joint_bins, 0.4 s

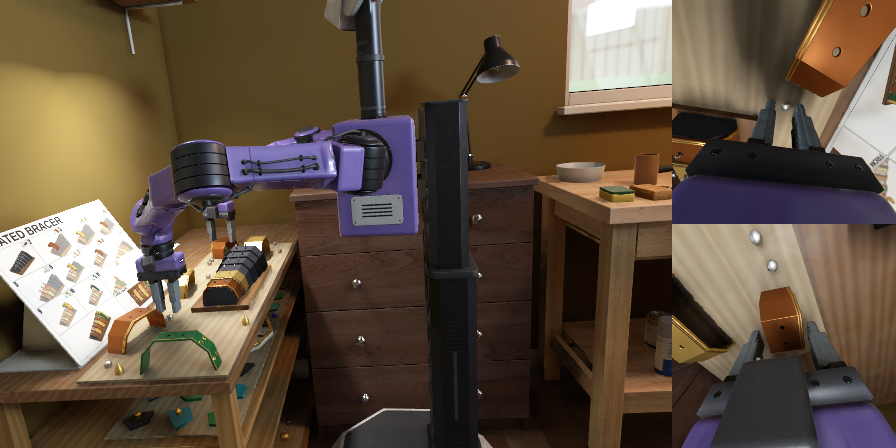R joints 95 45 71 75 -56 -90 -25, 594 -304 64, 0 0 -100, 98 -17 0, 64. L joints 99 41 63 92 73 82 120, 533 198 41, -1 0 -100, 100 8 -1, 26. Torso joints 688. Base. Camera -12 1118 444, 15 -96 -24, -99 -13 -8

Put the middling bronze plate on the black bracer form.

128 128 128 127 128 128 128 100 128 128 128 128 128 128 128 70 128 128 128 128
